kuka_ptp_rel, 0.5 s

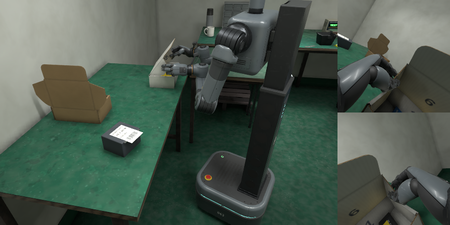R joints 8 51 -41 109 -46 -32 161, 596 -137 136, 63 69 -37, 77 -60 21, 2, tips 18 38 123, 25 60 125, 6 54 125, -13 48 121. L joints 9 16 -59 99 -74 -94 162, 505 69 136, 98 -4 -20, -10 -96 -26, 2, tips 20 -36 124, 24 -57 126, 6 -53 124, -14 -43 56. Torso joints 642. Base. Camera -259 1156 662, 48 -70 -54, -83 -55 -2

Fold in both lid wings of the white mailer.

R: PTP_REL {A1 -0.19, A2 -0.08, A3 0.22, A4 0.03, A5 0.00, A6 0.15, A7 -0.12}
R: GRIP(15.8)
R: SET_thumb({thumb_x -0.5, thumb_y -10.3, thumb_z 0.3})
R: SET_index({index_x 0.3, index_y 8.6, index_z -0.7})
R: SET_middle({middle_x 0.0, middle_y 10.1, middle_z -0.8})
R: SET_ring({ring_x -1.1, ring_y 11.8, ring_z -0.1})
L: PTP_REL {A1 0.03, A2 -0.07, A3 -0.04, A4 -0.02, A5 -0.04, A6 -0.05, A7 -0.07}
L: GRIP(0.0)
SET_base({forward -0.1, left 0.0, turn_left 0.06})
